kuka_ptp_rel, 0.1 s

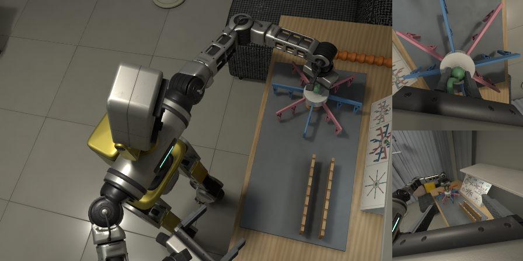R joints 71 49 -18 115 -64 74 -12, 374 -117 512, 23 93 -29, 97 -21 10, 110. L joints 21 82 -18 89 -97 93 -104, 373 526 142, 0 0 -100, -96 27 0, 31. Torso joints 464. Base. Camera 543 -226 1443, -33 28 -90, 85 50 -16

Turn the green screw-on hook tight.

R: PTP_REL {A1 0.04, A2 -0.01, A3 -0.02, A4 0.03, A5 -0.02, A6 -0.01, A7 0.05}
L: PTP_REL {A1 -0.08, A2 0.06, A3 0.02, A4 0.00, A5 0.06, A6 -0.06, A7 -0.02}
L: GRIP(20.9)
